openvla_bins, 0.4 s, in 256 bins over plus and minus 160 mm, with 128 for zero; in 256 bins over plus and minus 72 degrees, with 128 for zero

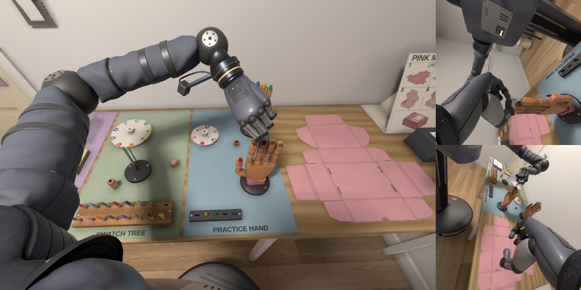R 514 55 313, 0 64 77, -92 -31 26, 14, tips 17 26 106, 17 67 108, 7 44 74, -10 40 66, -21 39 59. L 99 -23 426, 57 57 59, -13 -64 76, 0, tips 18 -37 106, 19 -52 108, 7 -43 71, -10 -40 64, -21 -39 58. Base. Head 19 50. Camera 551, 0 -64 -77

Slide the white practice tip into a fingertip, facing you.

128 128 128 128 128 128 37 128 128 128 128 128 128 128 128 128 128 128 128 128 128 128 128 129 129 128 128 128 0 128 128 128 128 128 128 128 128 128 128 128 128 128 128 128 128 128 128 128 128
